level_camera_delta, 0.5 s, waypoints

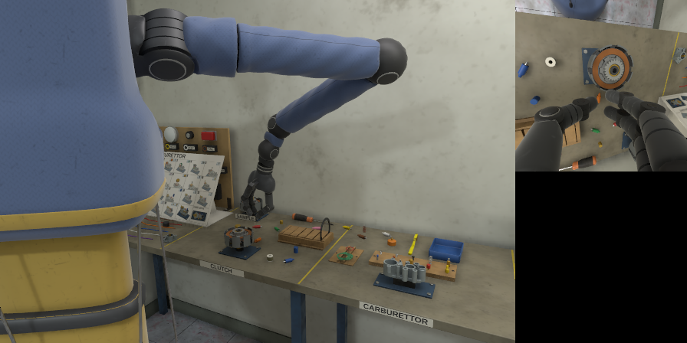R -28 474 1376, -22 95 22, -78 -30 54, 11, tips 0 -17 176, 15 16 178, -15 16 178. Base. Camera 632, -1 22 97, 100 4 0

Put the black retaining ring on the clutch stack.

R502505522479491476500i500500500m500500500 B500500499
